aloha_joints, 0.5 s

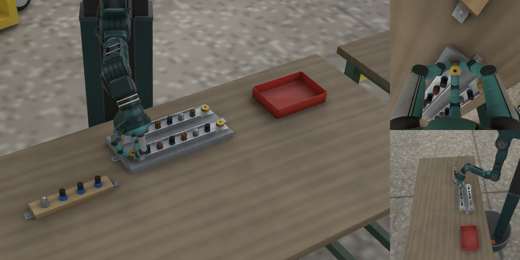R joints -2 -5 107 21 -68 147, 409 46 43, -1 0 -100, -84 -54 0, 20, tips 0 -18 152, 16 9 152, -16 9 152. Torso joints 813. Base. Camera 1784 60 1229, -77 9 -63, 8 100 4
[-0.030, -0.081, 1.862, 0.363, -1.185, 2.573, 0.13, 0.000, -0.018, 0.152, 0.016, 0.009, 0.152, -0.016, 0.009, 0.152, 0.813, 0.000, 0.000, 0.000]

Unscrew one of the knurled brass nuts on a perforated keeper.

[0.074, 0.103, 1.653, 0.712, -1.779, 1.617, 0.03, 0.000, -0.010, 0.149, 0.006, 0.004, 0.147, -0.007, 0.004, 0.148, 0.813, 0.000, 0.000, 0.000]
